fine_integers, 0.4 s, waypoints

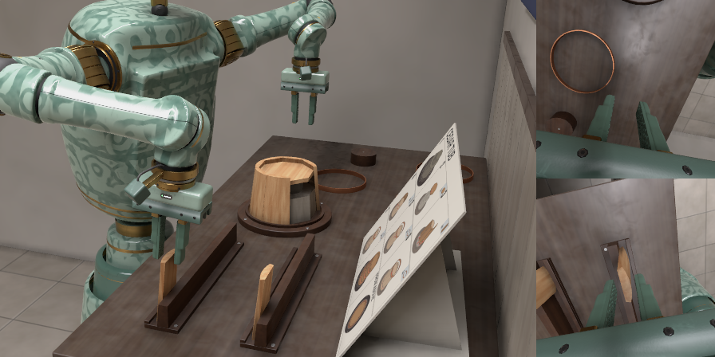R 470 -430 119, -10 -3 -99, -96 -26 11, 25. L 337 247 157, -1 -1 -100, -96 -26 1, 30. Base. Camera 1056 -1100 586, -48 80 -36, 85 52 2
47010,-42967,11875,24213,-18581,-922,2530,33747,24691,15747,24896,-19004,-64,3021,0,0,0

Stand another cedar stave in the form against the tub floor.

46943,-42967,12784,24173,-18636,-949,867,33756,24709,15734,24895,-19004,-65,3021,1,-5,0
